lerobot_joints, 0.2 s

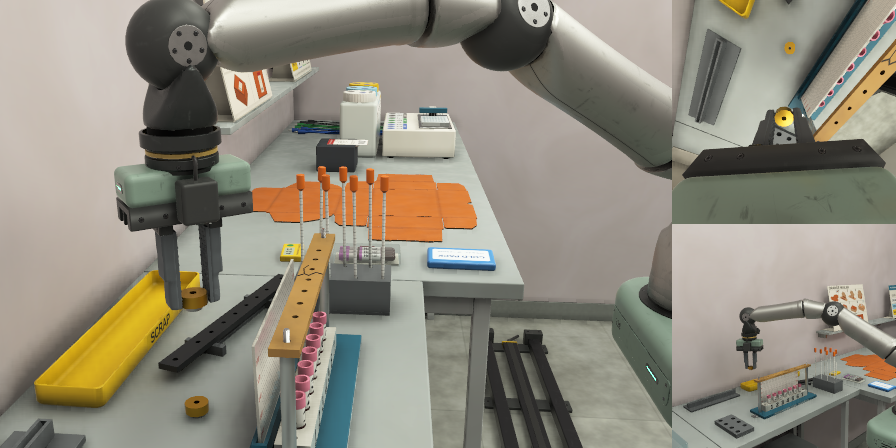R joints -17 53 27 48 -21 83 -88, 642 313 191, -1 0 -100, -82 -57 1, 25. Torso joints 533. Camera 451 895 442, 9 -95 -30, -100 -9 0
{"j1.pos": -16.7, "j2.pos": 52.8, "j3.pos": 26.7, "j4.pos": 48.4, "j5.pos": -21.1, "j6.pos": 82.8, "j7.pos": -88.5, "grip.pos": 23, "t1.pos": 533.2}

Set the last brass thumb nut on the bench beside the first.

{"j1.pos": -17.3, "j2.pos": 55.5, "j3.pos": 22.9, "j4.pos": 48.8, "j5.pos": -19.1, "j6.pos": 78.7, "j7.pos": -72.2, "grip.pos": 0, "t1.pos": 533.2}
